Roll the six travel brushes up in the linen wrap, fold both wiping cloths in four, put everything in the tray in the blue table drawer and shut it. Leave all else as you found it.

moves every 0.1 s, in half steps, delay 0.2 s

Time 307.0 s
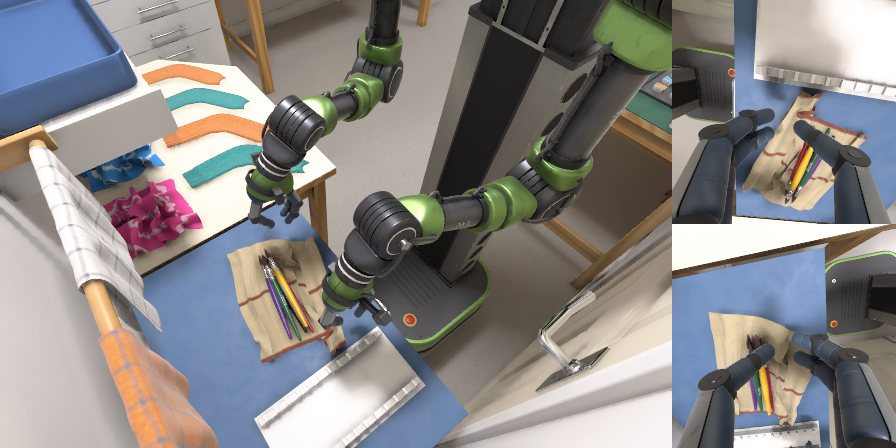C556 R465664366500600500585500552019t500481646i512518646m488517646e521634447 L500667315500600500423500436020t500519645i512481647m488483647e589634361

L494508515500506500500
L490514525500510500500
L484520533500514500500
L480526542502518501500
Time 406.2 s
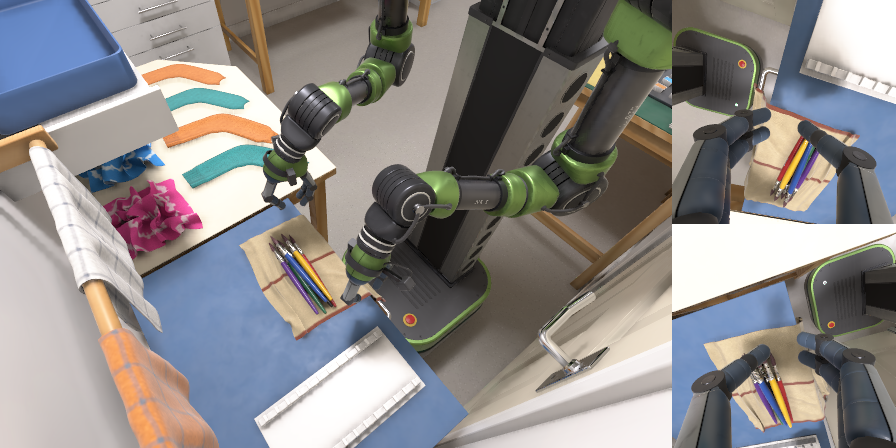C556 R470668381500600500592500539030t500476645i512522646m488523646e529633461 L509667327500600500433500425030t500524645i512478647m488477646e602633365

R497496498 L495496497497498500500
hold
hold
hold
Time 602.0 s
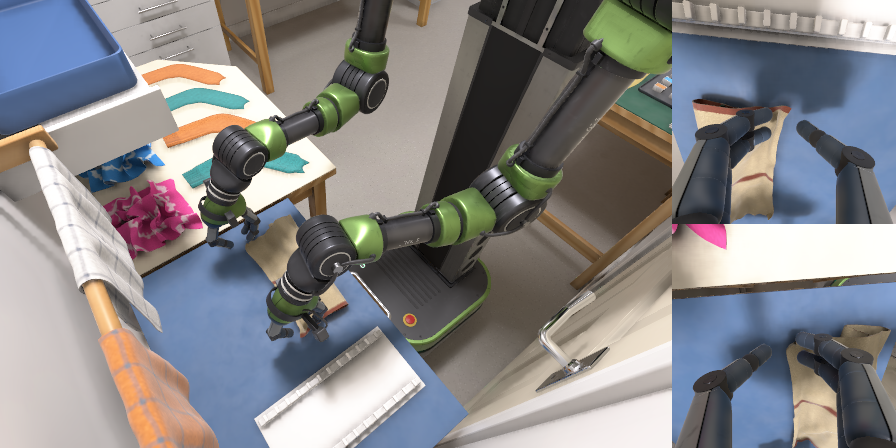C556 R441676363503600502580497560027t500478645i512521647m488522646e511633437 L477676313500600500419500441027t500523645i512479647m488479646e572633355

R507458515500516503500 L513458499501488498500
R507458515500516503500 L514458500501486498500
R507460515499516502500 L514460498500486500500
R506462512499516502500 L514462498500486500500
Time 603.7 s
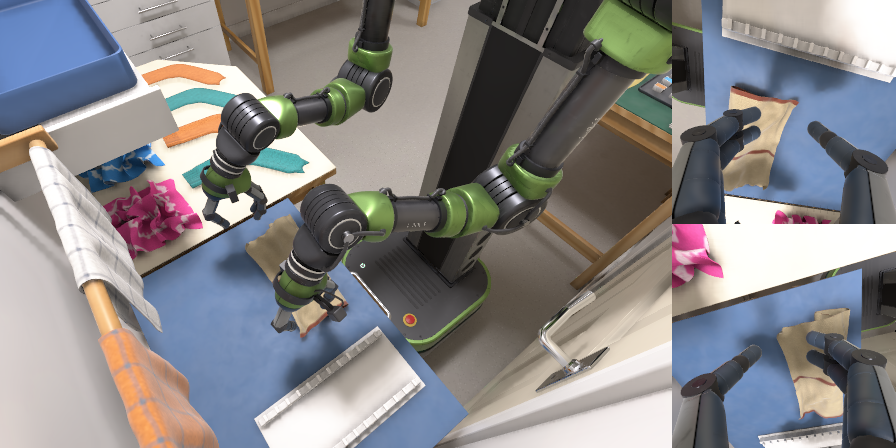C556 R447663367501600499589500545052t500465645i512534647m488534646e514633440 L482662316499600501428500430057t500538645i512464647m488464646e573633355

R539506493497492498500 L507506535503506502500
R539506493497492498500 L509508536503506502500
R539508493497492498500 L509508536503506502500
R541508495497494498500 L507508535503506502500
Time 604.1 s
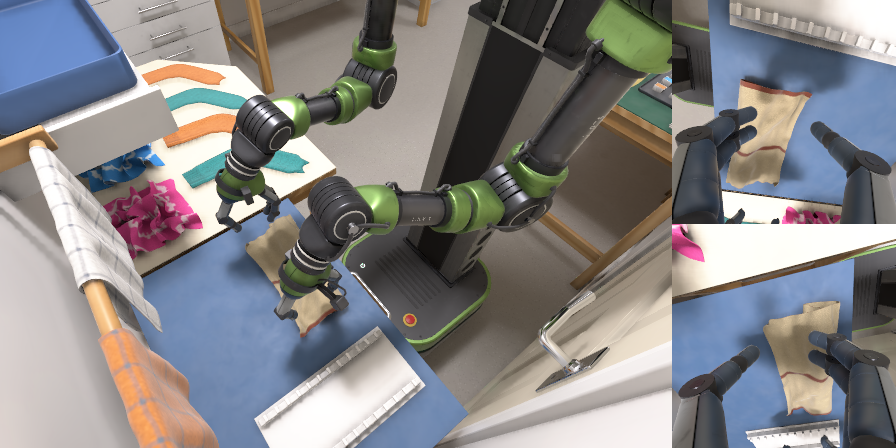C556 R452664366502600497588500548054t500464645i512535647m488534646e516634442 L483663321498600503426500433059t500538645i512463647m488462646e576633357

R539508493495494497500 L508508533503506502500
R539510493495492497500 L508510533503506502500
R538512495497492498500 L508512533503506502500
R537514497497492498500 L508516533503506502500
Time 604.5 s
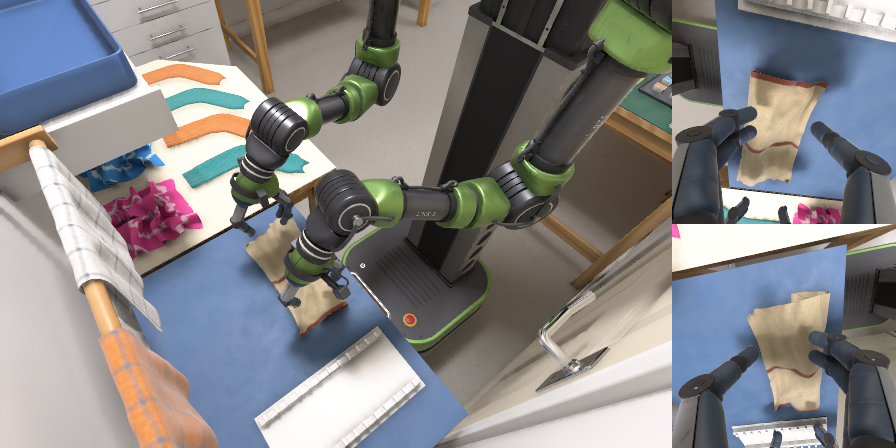C556 R460665364503600495585500552054t500464645i512535647m488534646e519634445 L484665327497600505423501436059t500539645i512463647m488462646e579634358

R535518496496492499500 L507516532502506504500
R534520497496494499500 L506520529502506504500
R532522496497494498500 L507522527503504502500
R526526499497494498500 L507526522503504502500
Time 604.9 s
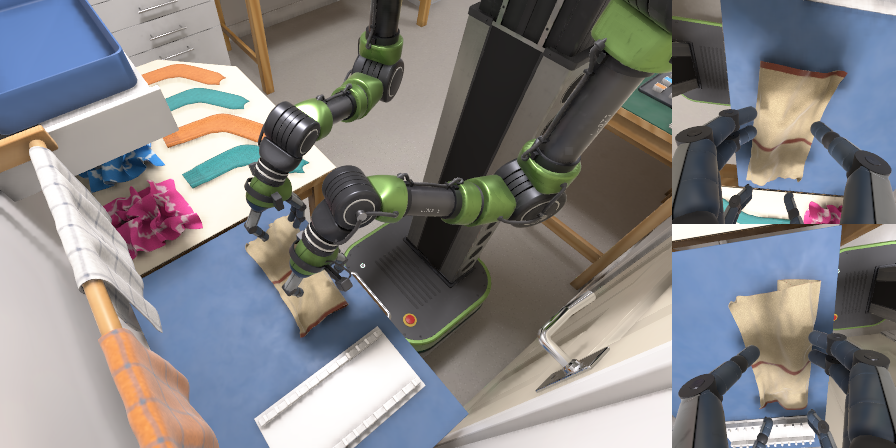C556 R466668363505600493583500556054t500464645i512535647m488534646e521634448 L485668333495600507421500439059t500539645i512463647m488462646e583634359

R516528499 L504528515
R508524499 L503524507
R504518501 L502518504
R502510501 L502510501
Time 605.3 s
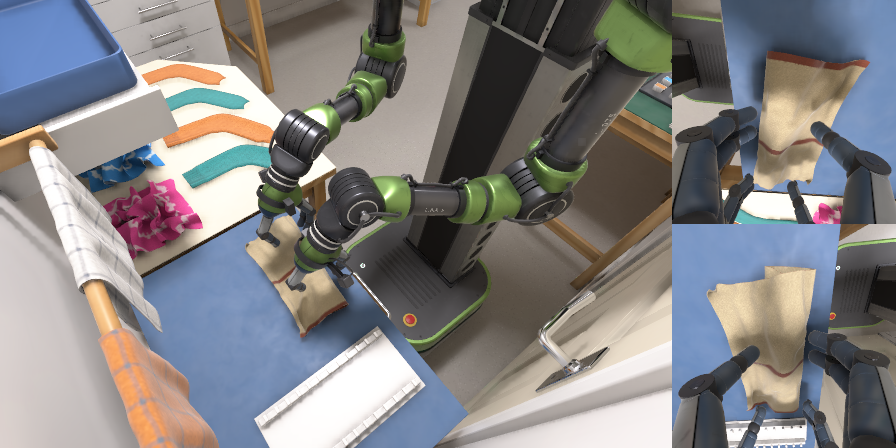C556 R471673363506599492580500559054t500464645i512535647m488534646e523634452 L486672337494599508419500441059t500539645i512463647m488462646e586634360

R502504501
hold
hold
R502502501 L502500501t500499500i500501500
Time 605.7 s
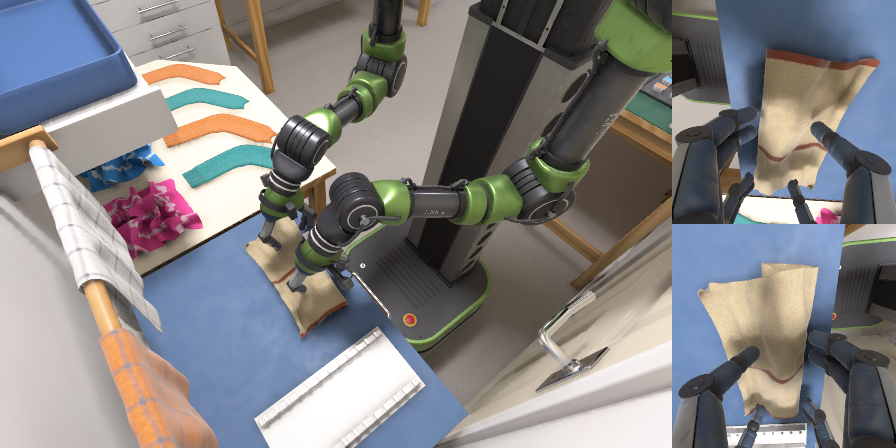C556 R471675363506599491580500559054t500464645i512535647m488534646e523634452 L486675337494599509419500441059t500539645i512463647m488462646e587634360

R502504501 L502504501t500496500i500503500m500503500
R503508502 L502508501t500499500i500501500m500500501
R503510502 L502512501m500501500
R503514502 L502514501
R503514502 L502516501
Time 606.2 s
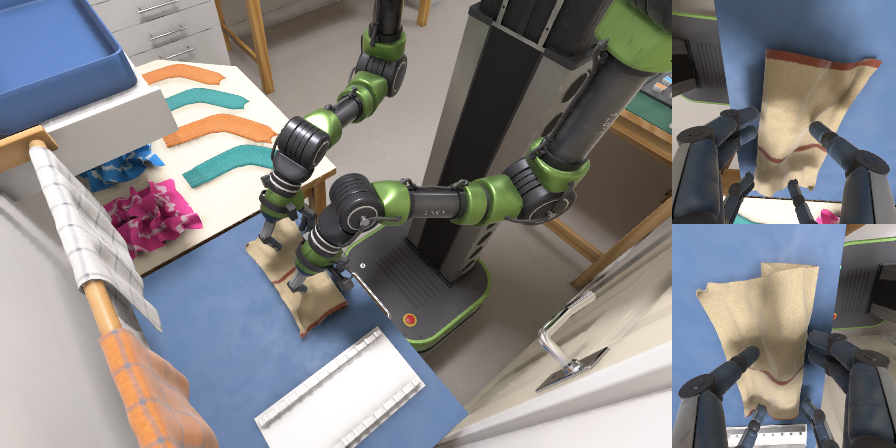C556 R471676363506599491580500559054t500464645i512535647m488534646e524634452 L486676337494599509419500441056t500536645i512464647m488463646e587634360

R503514502 L502516501
R502512501 L502514501
R502510501 L502510501
R502508501 L502506501
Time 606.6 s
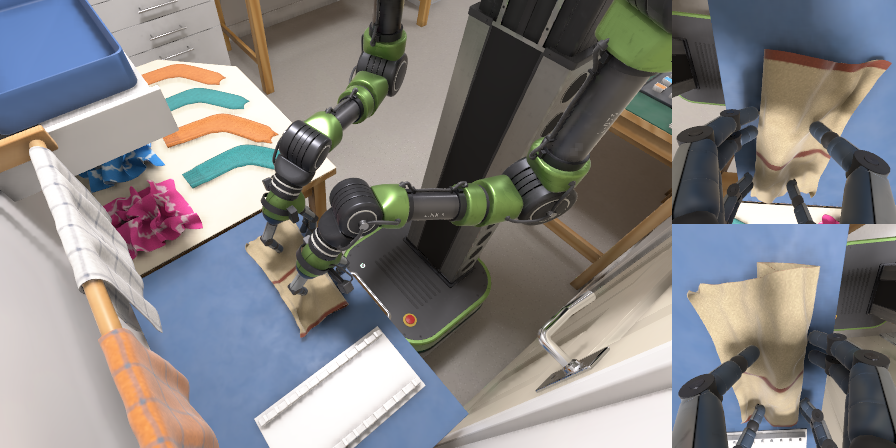C556 R471679363506599492580500559054t500464645i512535647m488534646e524634453 L486679337494599509419500441057t500537645i512464647m488464646e588634360

L502504501
hold
hold
hold
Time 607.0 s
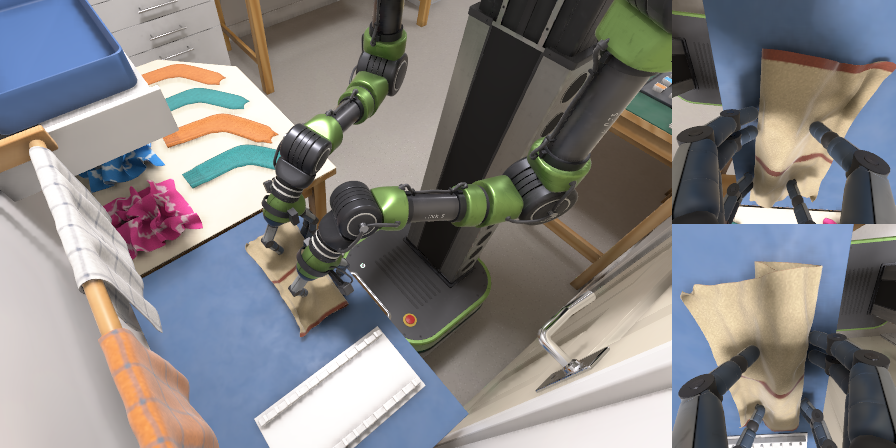C556 R471681363506599491580500559054t500464645i512535647m488534646e524634453 L486680337494599508419500441057t500537645i512464647m488464646e588634361

Rt500504500i500496500m500496500 Lt500496500i500504500m500504500
Rt500505500i500495500m500495500 Lt500495500i500505500m500505500
Ri500495500 Lt500495500i500505500
Rt500505500i500495500m500495500 Lt500495500i500505500m500505500
Rt500505500i500495500m500495500 Lt500495500i500505500m500505500
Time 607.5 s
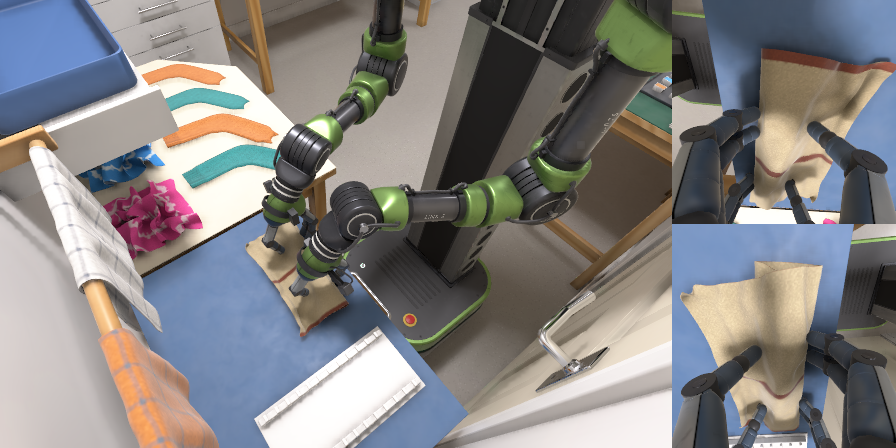C556 R471681363506599491580500559047t500468645i512532647m488531646e524634453 L486681337494599509419500441050t500534645i512467647m488467646e588634361

Ri500495500m500495500 Lt500495500i500505500m500505500
Rt500505500i500495500m500495500 Lt500495500i500505500m500505500
Rt500504500i500495500m500495500 Lt500495500i500505500m500505500
Rt500504500i500495500m500495500 Lt500495500i500505500m500505500
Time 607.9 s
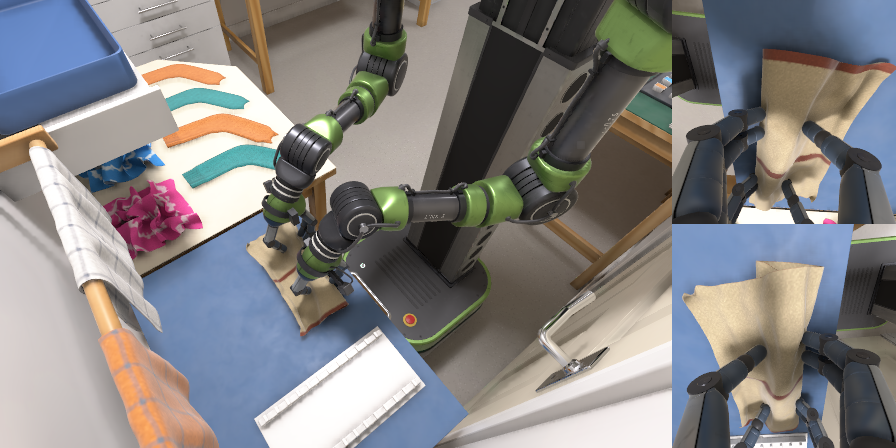C556 R471681363506599491580500559037t500473645i512526647m488526646e524634453 L486681337494599509419500441039t500528646i512472647m488472646e588634361

Rt500505500i500494500m500495500 Lt500495500i500506500m500505500
Ri500494500m500495500 L502500501t500495500i500506500m500505500
Rt500505500i500494499m500495500 Lt500494500i500506500m500505500
Rt500505500i500493499m500495500 Lt500494500i500507500m500506500
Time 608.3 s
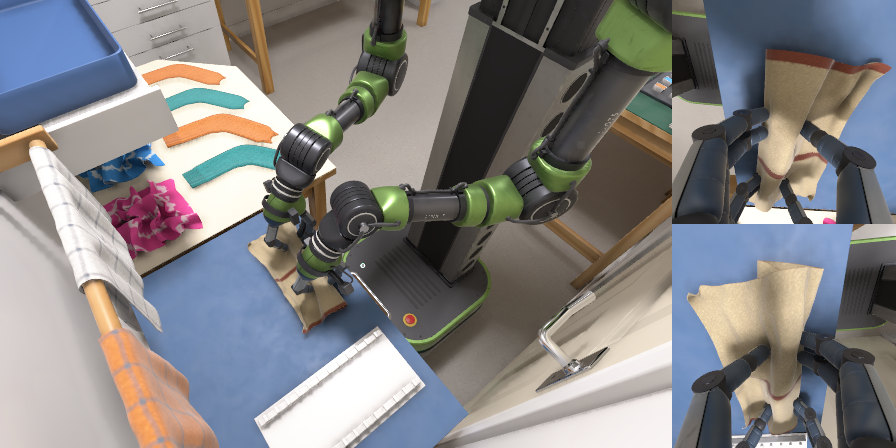C556 R471680363506599491580500559028t500477645i512523647m488520646e524634453 L486680337494599508419500441031t500524646i512476647m488476647e588634361

Rt500505500i500493499m500495500 Lt500499500i500507499m500506500
Rt500501500m500494500 Li500508498m500507499
Ri500494499m500493499 Li500504498m500508499
Ri500494499m500492499 Lt500498499m500508499
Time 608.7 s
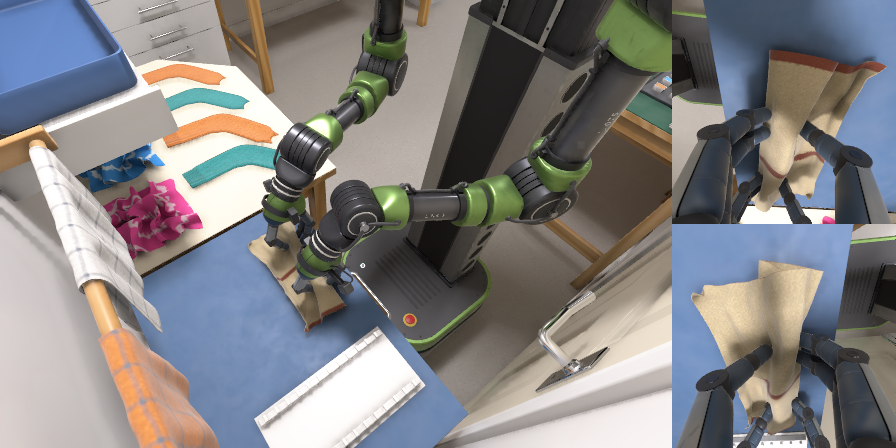C556 R471680363506599491580501559023t500479646i512519647m488518647e524634453 L486680337493599508419500441028t500523646i512478648m488478648e588634361

Ri500494500m500492499 Lt500496499i500503499m500503499
Ri500494500m500492499 Lt500493498i500505499m500506498
Rt500502499i500494499m500492498 Lt500490497i500507498m500508497
Ri500493499m500496498
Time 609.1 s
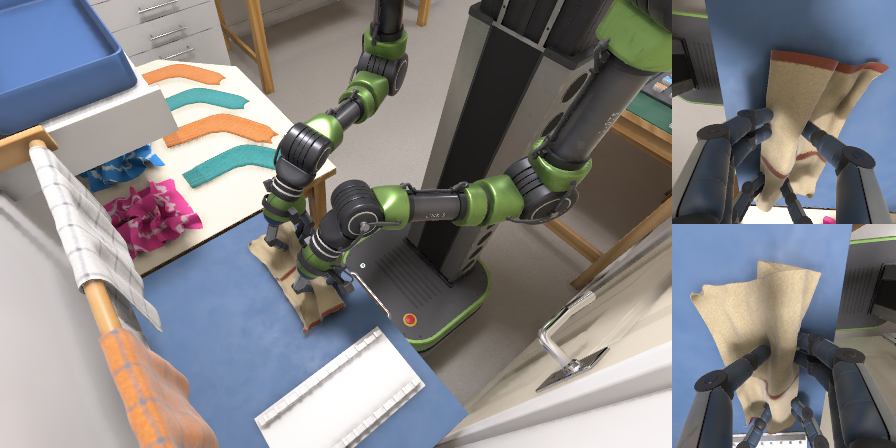C556 R471680363506599491580501559021t500477646i512515647m488514648e524634453 L486680338494599508419500441028t500524646i512480647m488479648e588634361

Ri500493499
Rt500502499i500496499 Lt500495499m500506498
Rt500506498i500496498m500495498
Rt500509498i500493497m500492498
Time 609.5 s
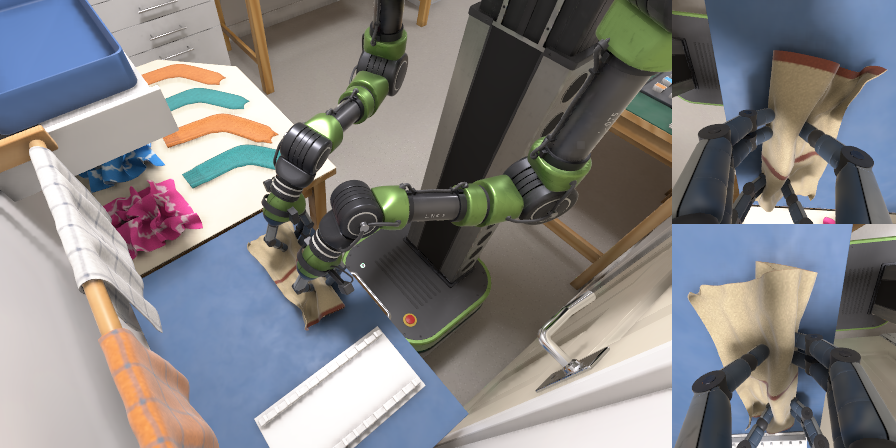C556 R471680363506599491580501559021t500475646i512513648m488512647e524634453 L486680337494599508419500441023t500521645i512482646m488481647e588634361

Lt500493498
Rt500509498
Rt500508498 Lt500494498i500505499
Rm500493497
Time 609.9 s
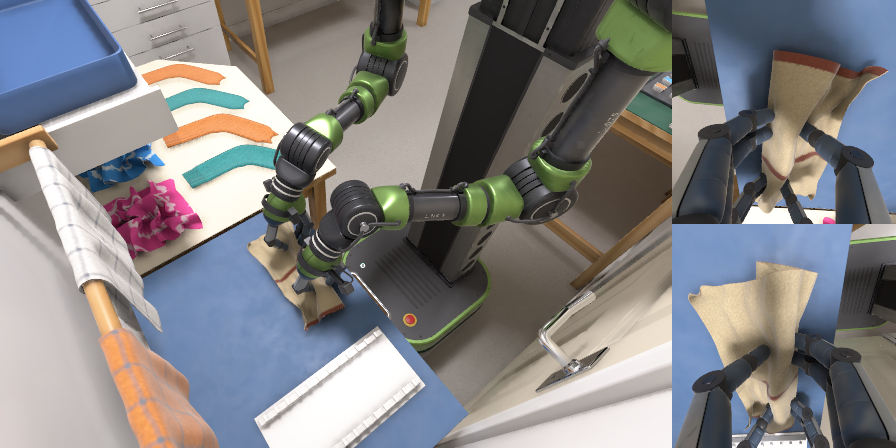C556 R471680363506599491580501559018t500477645i512513647m488511647e524634453 L486680337494599508419500441024t500521645i512481646m488480647e588634361

hold
hold
Lt500493498i500506498m500507498
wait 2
R502504501t500505499i500495498m500495498 Lt500494499i500505499m500506499
L502502501
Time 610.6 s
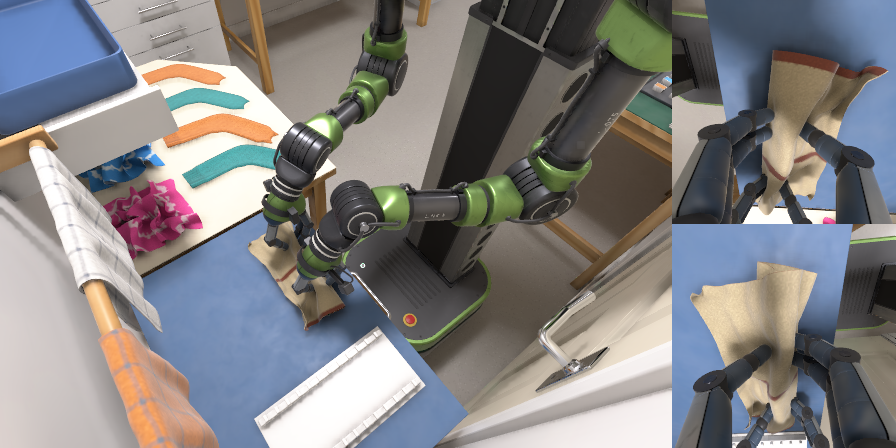C556 R471680363506599491580501559016t500478645i512512647m488510647e524634453 L486680337494599508419500441024t500521645i512481646m488480647e588634361

R502502501t500506498m500494498 L502500501m500506498
Ri500495498 Li500506498m500507498
R502500501 L502500501t500493498
L502498501
R502498501
L500496500
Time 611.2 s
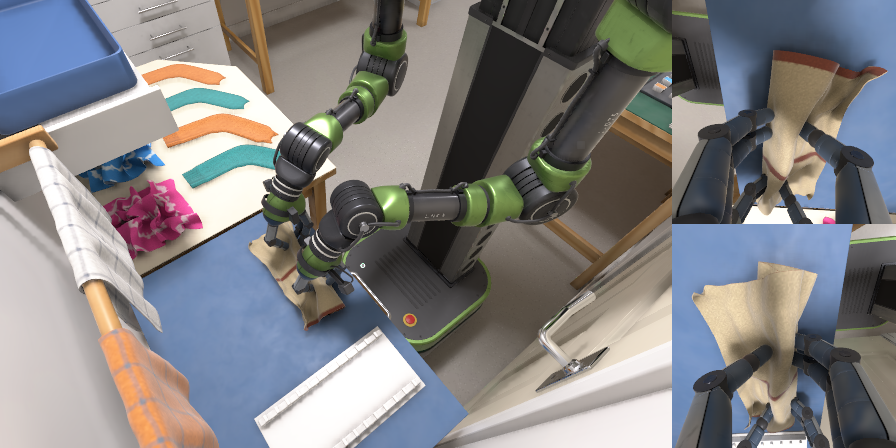C556 R471680363506599491580501559015t500479644i512511646m488510647e524634453 L486680337494599509419500441024t500522645i512481647m488480647e588634361

R502498501
R502498501 L500496500
R502498501 L502496501
R502496501 L502496501i500505499
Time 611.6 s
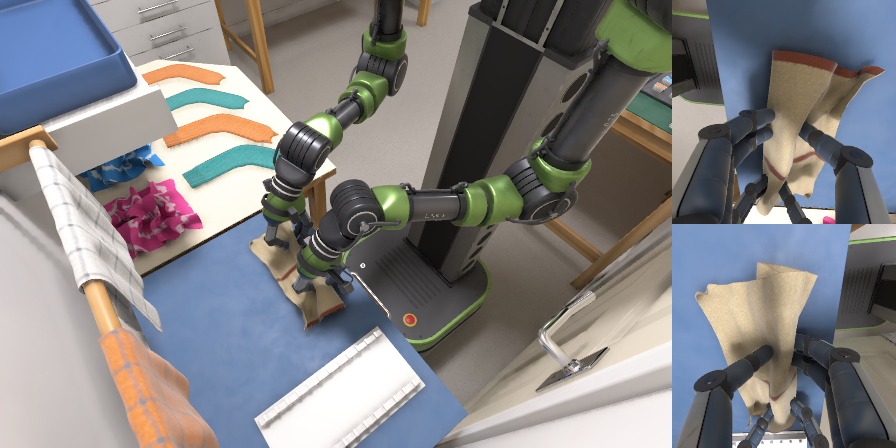C556 R471679363506599491580500559013t500480644i512511646m488509646e524634453 L486679337494599509419500441022t500520645i512482646m488481647e588634361

L502496501
Ri500497499 L502496501
R502498501 L502496501i500504499
R502496501t500502500 L502496501
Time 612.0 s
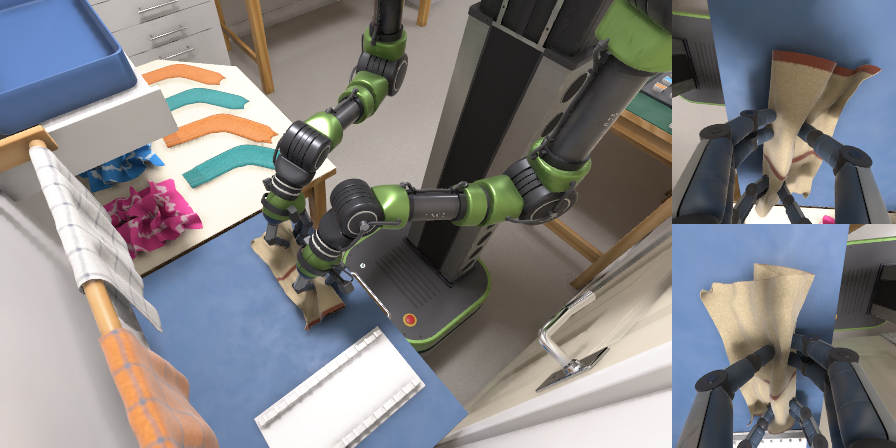C556 R471679363506599491580500559009t500482644i512509645m488507646e524634453 L486679337494599509419500441020t500519645i512483646m488482647e588634361

L502496501i500504499
R503496500t500502500i500498499m500498499 L502496501t500495499i500504499m500504499
R501496498t500502500i500498500 L502496501m500504499
R500496500i500498500m500498500 L502496501i500504499
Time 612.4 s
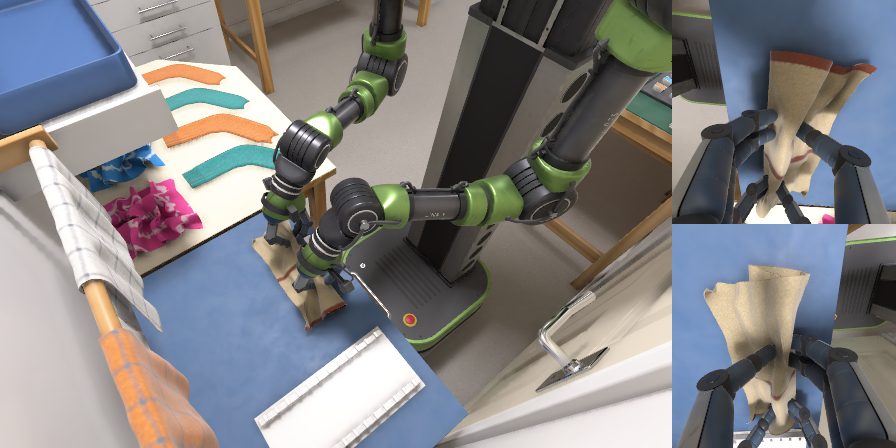C556 R471678363506599491580500559006t500484644i512507645m488505645e524634453 L486678337494599509419500441016t500517644i512485646m488485646e588634361

R502496501i500498500m500498500 L502496501t500497499m500503499
R502496501t500502500i500498500m500498500 L502496501i500504499
R502496501i500498500 L502496501
R502496501i500498500m500498500 L502496501
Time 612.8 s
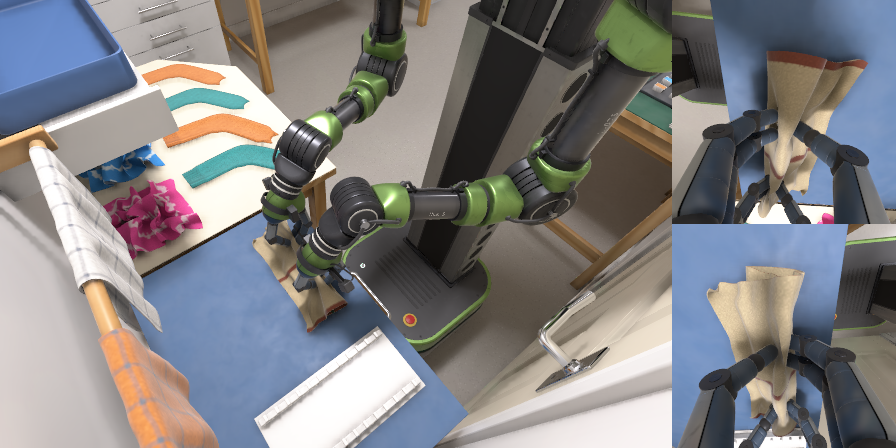C556 R471678363506599491580500559003t500485644i512506645m488504645e524634453 L486678337494599509419500441012t500516644i512486646m488487645e588634361

R502496501t500502500i500498500m500498500 L500496500
Ri500497499m500497499
Rt500502499
Rt500503499i500497499 L502498501
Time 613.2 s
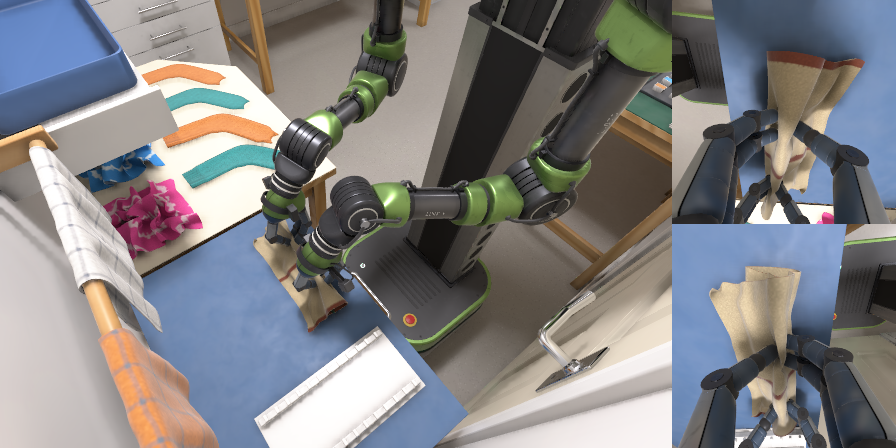C556 R472677363506599491580500559000t500486644i512504645m488502645e524634453 L486677337494599509419500441012t500515644i512486646m488488645e588634360

hold
hold
hold
hold
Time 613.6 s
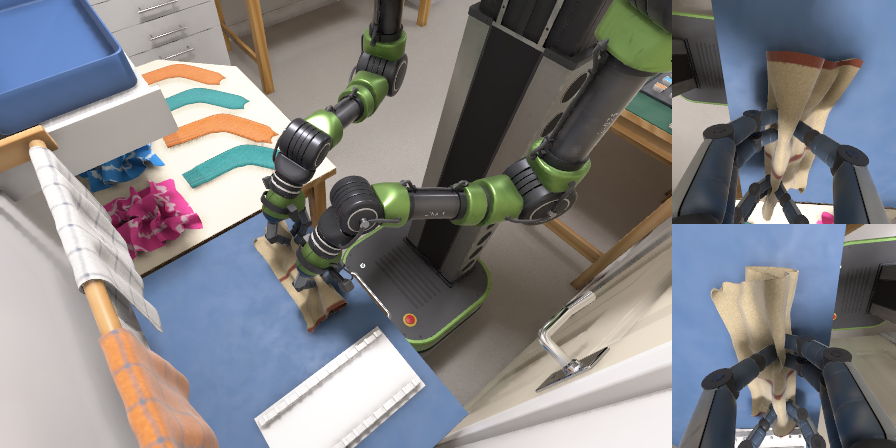C556 R472677363506599491580500559000t500487644i512503645m488502645e524634453 L486677337494599509419500441012t500515644i512486646m488488645e588634360

hold
hold
hold
hold
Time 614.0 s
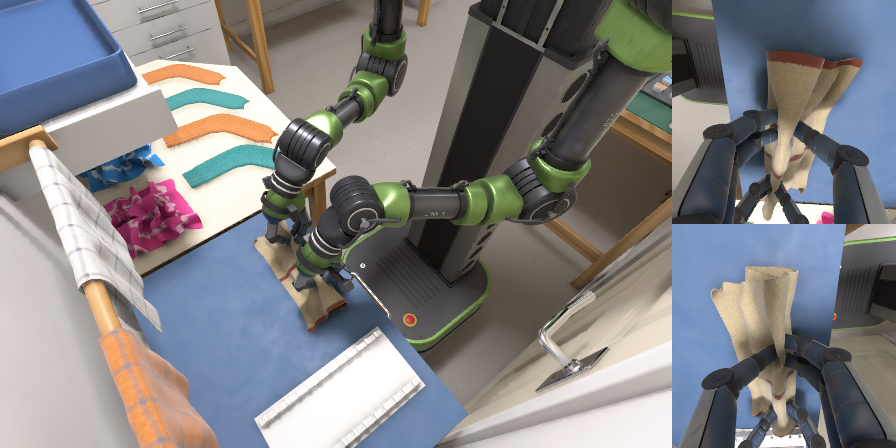C556 R472677363506599491580500559000t500487644i512503645m488502645e524634453 L486677337494599509419500441012t500515644i512486646m488488645e588634360

R502496501 L502496501
R502494501 L502494501
R500492500 L502492501
R500492500 L502492501
R500490500 L502492501
L503492502m500501500
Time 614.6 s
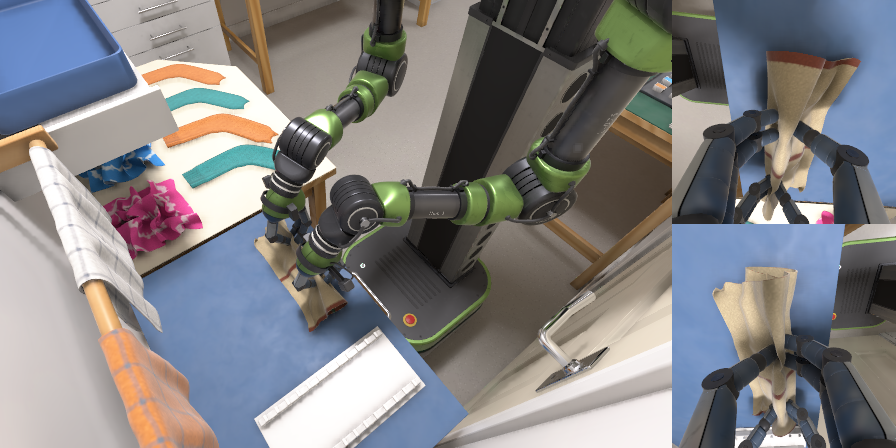C556 R471676363506599491580500559000t500487644i512503645m488502645e524634453 L486676337494599509419500441011t500515644i512486646m488488645e588634360

R500492500 L503492502t500498500i500503499
R502492501 L503492502m500501500
R500490500 L502492501m500501500
R502492501 L502492501t500498500i500501500m500502500
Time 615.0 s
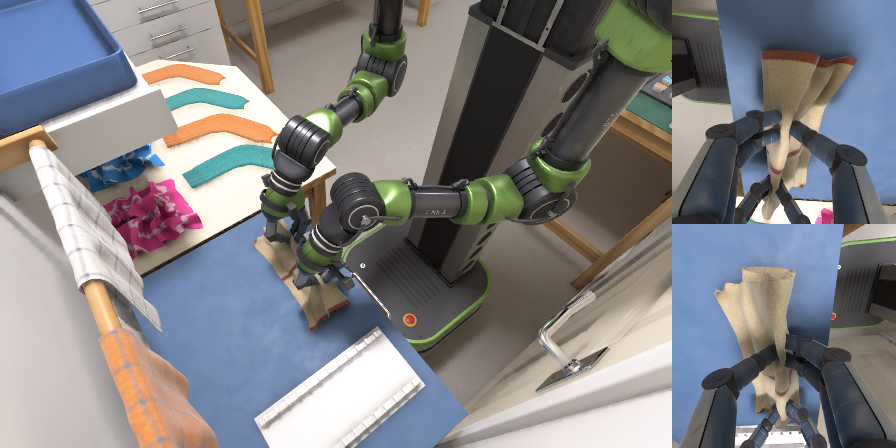C556 R471675363506599491580500559000t500487644i512503645m488502645e524634452 L487675338494599509419500441007t500513643i512489645m488489645e588634360

R500492500 L502492501i500501500
R502492501 L502492501
R502492501 L502492501t500498500i500502500m500502500
R502492501 L502492501
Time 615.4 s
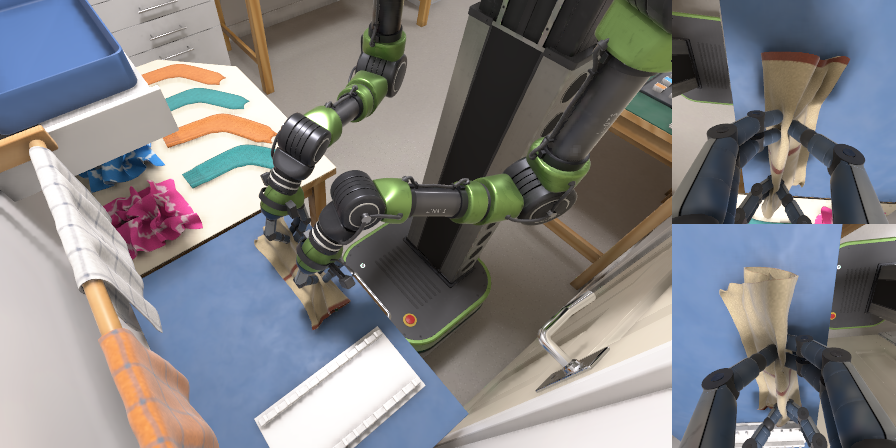C556 R471674363506599491580500559000t500487644i512503645m488502645e523634452 L487674338494599509419500441004t500511643i512491645m488491645e588634360

R500492500 L502490501i500502500
R500492500 L502490501t500498500i500502500m500502500
R500492500 L503492502i500502500
R502492501 L503492502t500498499i500502500m500503499
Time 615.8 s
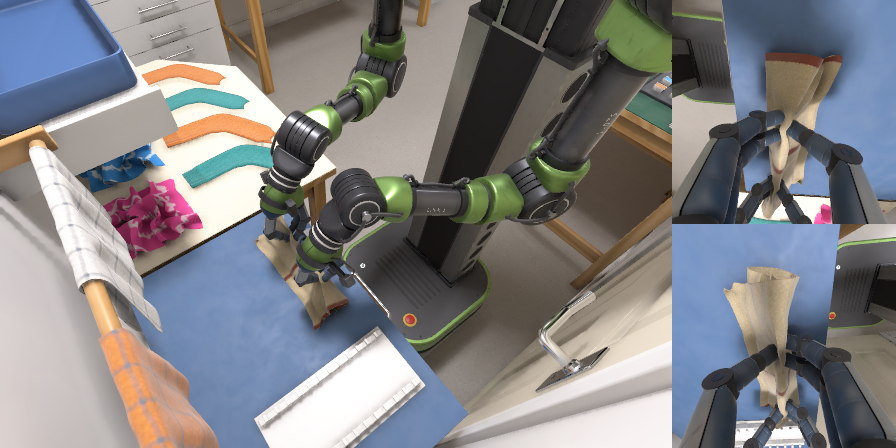C556 R471673363506599491580500559000t500487644i512503645m488502645e523634452 L487673338494599508419500441001t500510644i512492645m488492645e587634360

R502490501 L503492502t500498499i500502500
R502492501 L502492501m500503499
R500494500 Li500502499
hold
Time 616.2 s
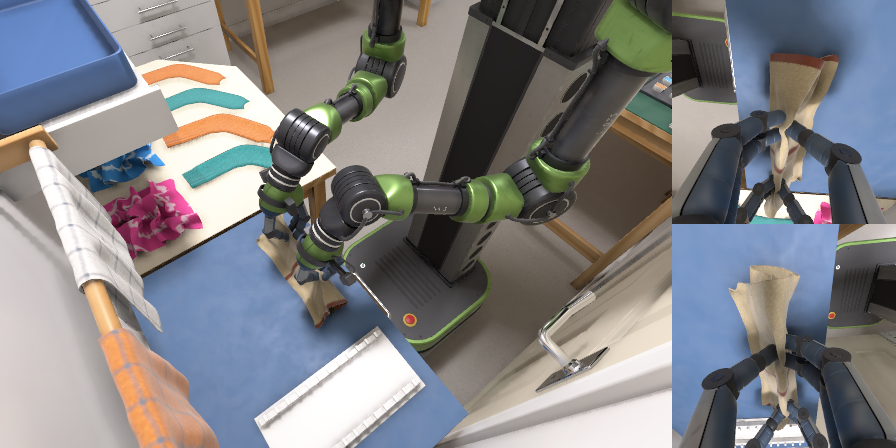C556 R471671362506599491580500559000t500487644i512503645m488502645e523634451 L487671338494599509419500441000t500509643i512493645m488492645e587634360

hold
hold
R502496501t500504499i500497499m500496499 L502496501t500496499i500503499m500504499
R503494502t500508497i500494497m500493497 L503494502t500492497i500506498m500507497
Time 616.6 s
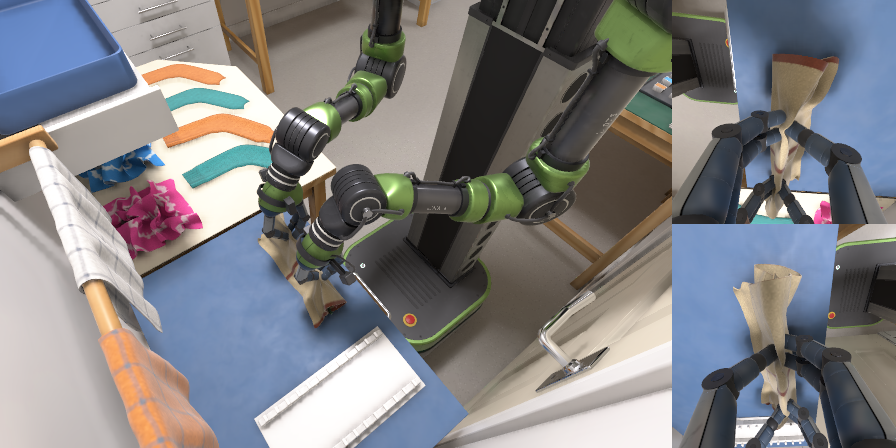C556 R471671362506599491580500559000t500487644i512503645m488502645e523634451 L487671338494599509419500441000t500509643i512494645m488493645e587634360

R503492502t500509496i500493497 L503492502
R505490503m500492497 L505490503t500492497i500507498m500508497
R504488505 L505486503i500507497
R504486505 L507486505t500492496
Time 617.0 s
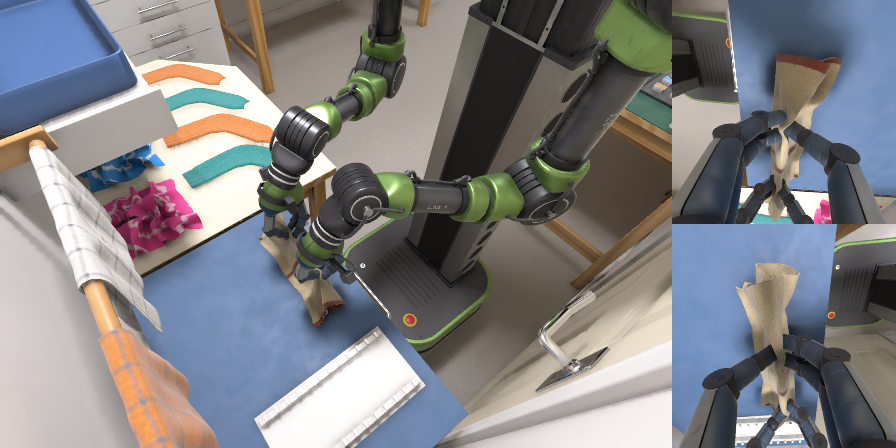C556 R471670362506599491580500559000t500488644i512502645m488502645e523634451 L487670338494599509419500441000t500508643i512494645m488493645e587634360

R504484505 L507486505i500507497
R505484503 L508486503t500491496
R505486503 L508486503
R507486505 L508486503
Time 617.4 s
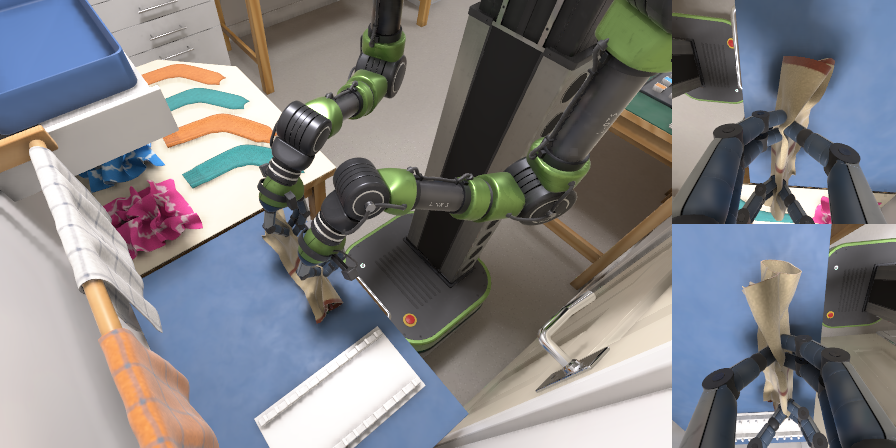C556 R472667363506599491580500559000t500487644i512502645m488501646e523634451 L488667339494599508419500441000t500508643i512494645m488494646e588634360

R505488506 L508488506
R507488507 L508488506
R507488507 L510488507
R510488507 L511488505
